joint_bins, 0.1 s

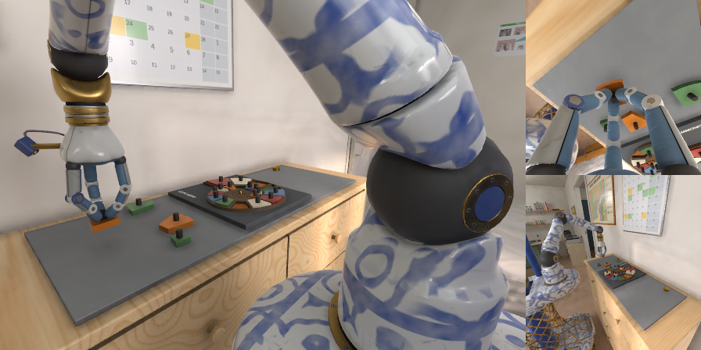R joints -55 38 -54 97 34 63 55, 516 139 78, 1 0 -100, 44 -90 0, 7, tips 0 -11 146, 11 6 146, -10 6 147. Torso joints 536. Base. Camera 25 283 266, 63 -73 -27, -76 -65 2

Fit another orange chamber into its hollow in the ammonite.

135 119 129 137 120 123 104 0 128 128 128 128 127 128 128 128 128 128 128 128 128
